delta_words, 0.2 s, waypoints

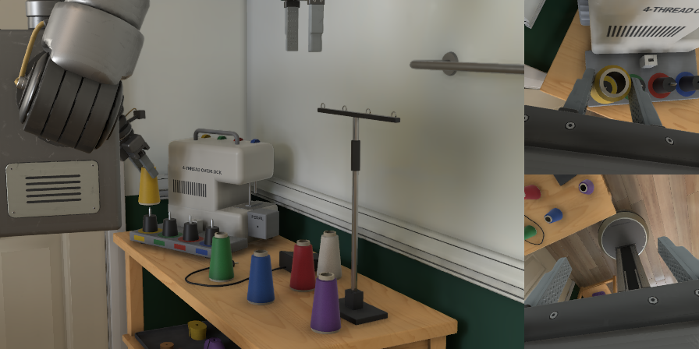R 68 5 1311, 0 100 0, 27 0 -96, 110. L -307 348 2076, 46 81 36, 62 0 -79, 43. Base. Camera 544, 0 17 99, 100 0 0

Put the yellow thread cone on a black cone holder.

R right 0 L near 1 close 5
